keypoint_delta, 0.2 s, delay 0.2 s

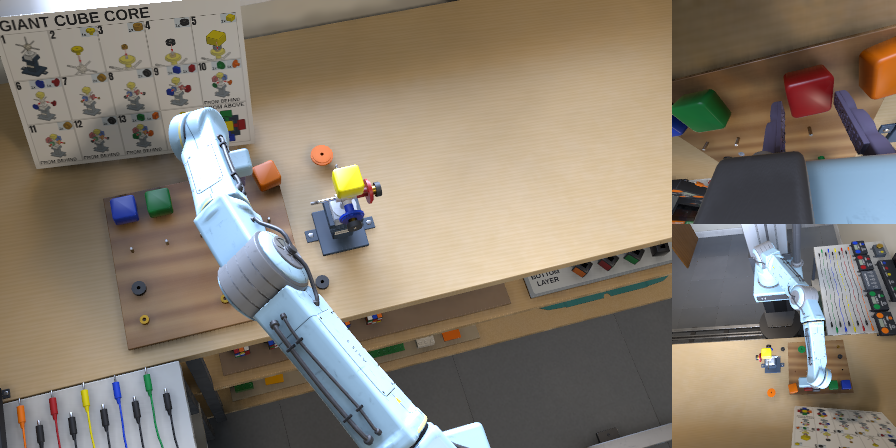R -154 1290 626, 2 100 2, 97 -2 26, 50. Base. Camera 1336, 6 92 40, 100 -6 0

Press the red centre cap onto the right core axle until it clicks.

R502514502518499502478501492 B500500500
